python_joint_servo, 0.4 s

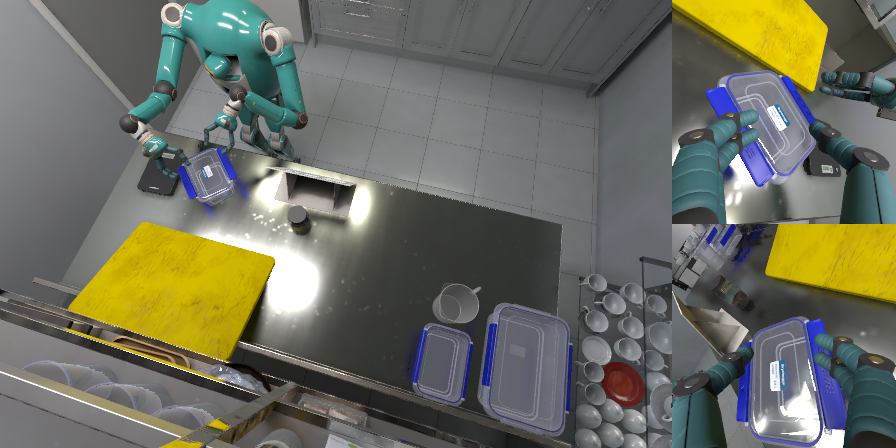R joints 76 7 6 58 48 -87 83, 657 33 1057, 28 73 -63, 61 -64 -47, 67, tips 0 -43 145, 12 42 147, -12 41 146. L joints 42 32 -17 132 23 -91 161, 516 126 1052, 82 -26 -52, 7 -84 54, 55, tips 0 37 145, 12 -36 146, -12 -35 146. Torso joints 479. Base. Camera 1113 895 2246, -33 -14 -93, -31 95 -4
right.servo_j([1.319, 0.119, 0.097, 1.012, 0.844, -1.516, 1.453])
right.gripper.move(0.067)
right.move_thumb(0.000, -0.043, 0.145)
right.move_index(0.012, 0.042, 0.147)
right.move_middle(-0.012, 0.041, 0.146)
left.servo_j([0.740, 0.551, -0.288, 2.304, 0.410, -1.589, 2.807])
left.gripper.move(0.055)
left.move_thumb(0.000, 0.037, 0.145)
left.move_index(0.012, -0.036, 0.146)
left.move_middle(-0.012, -0.035, 0.146)
torso.move(0.479)
base.move(0.000, 0.000, 0.000)

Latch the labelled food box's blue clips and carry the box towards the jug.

right.servo_j([1.208, 0.090, 0.081, 1.046, 0.812, -1.431, 1.424])
left.servo_j([0.568, 0.477, -0.267, 2.247, 0.352, -1.411, 2.649])
left.gripper.move(0.056)
left.move_middle(-0.012, -0.036, 0.146)
